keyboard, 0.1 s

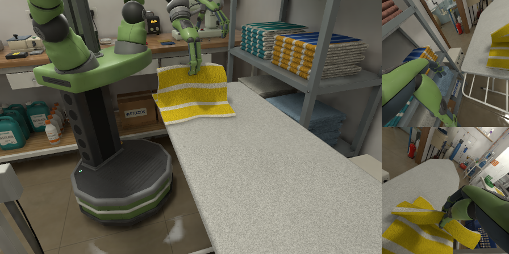R -4 230 753, 1 100 -4, 27 -4 -96, 6, tips 14 32 147, 22 52 143, 6 53 143. L 76 183 1130, 0 100 0, -87 0 48, 118, tips 15 27 141, 23 -110 144, 6 -110 144. Camera 1236, -2 51 86, 100 3 0

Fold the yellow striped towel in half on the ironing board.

R> d6 r8 s19 k2 x6 index 0 -2 0
